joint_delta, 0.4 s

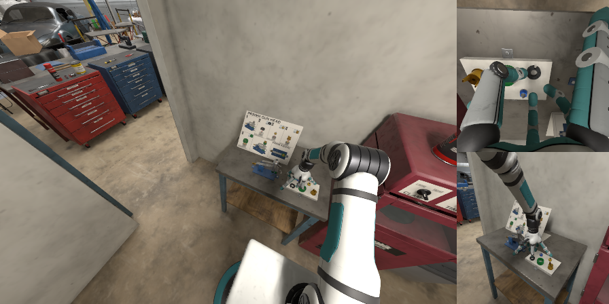R joints -8 56 84 0 40 -29, 660 82 72, 0 0 -100, 80 60 0, 41, tips 0 -28 145, 109 -36 132, 17 23 146, -17 23 146, -110 -36 132. Torso joints 828. Base. Camera 14 224 922, 59 31 -74, 46 -89 0

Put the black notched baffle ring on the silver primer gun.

R499531484500486501501t500498502i501499499m500500501r499500501l496499496 B500500500
